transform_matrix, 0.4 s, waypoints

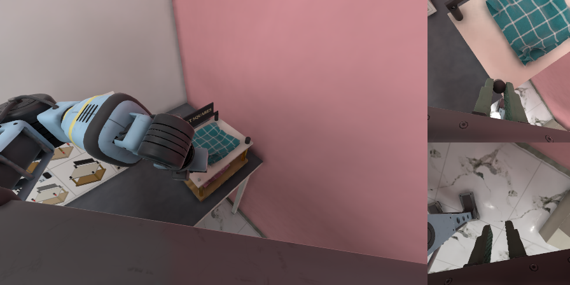R 62 -319 503, 0 0 -100, -1 -100 0, 22. L 358 109 1008, 34 2 -94, 7 -100 0, 18. Base. Head 8 50. Camera 143 10 1390, 64 9 -77, 14 -99 0
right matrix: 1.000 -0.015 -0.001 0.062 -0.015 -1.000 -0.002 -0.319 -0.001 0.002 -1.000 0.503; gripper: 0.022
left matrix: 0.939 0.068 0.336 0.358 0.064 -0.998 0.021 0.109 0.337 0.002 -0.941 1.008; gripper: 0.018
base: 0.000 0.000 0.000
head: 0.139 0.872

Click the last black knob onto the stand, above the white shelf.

left matrix: 0.940 0.066 0.333 0.352 0.065 -0.998 0.014 0.091 0.334 0.008 -0.943 0.999; gripper: 0.000
head: 0.139 0.870
